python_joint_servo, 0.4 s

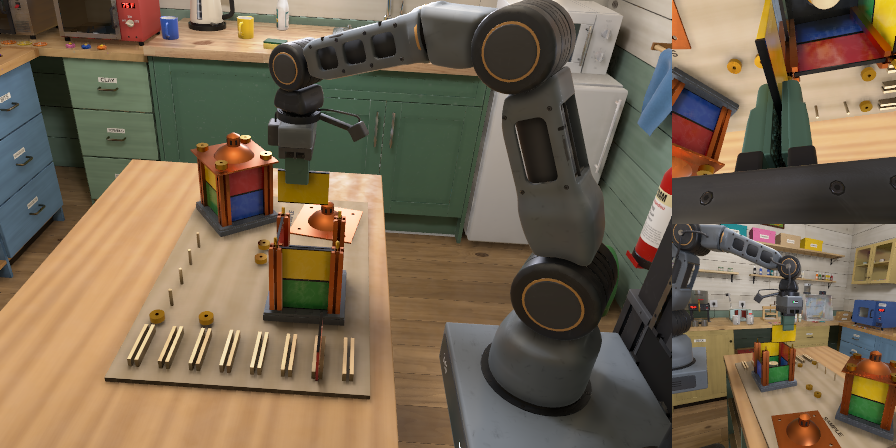R joints 33 16 94 0 69 148, 440 -243 234, 0 0 -100, 1 100 0, 3. Torso joints 512. Base. Camera 363 598 649, 1 -86 -52, -100 -4 5
arm.servo_j([0.568, 0.283, 1.647, 0.001, 1.206, 2.581])
arm.gripper.move(0.003)
torso.move(0.512)
base.move(0.000, 0.000, 0.000)

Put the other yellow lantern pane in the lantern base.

arm.servo_j([0.587, 0.261, 1.730, 0.002, 1.145, 2.561])
arm.gripper.move(0.000)
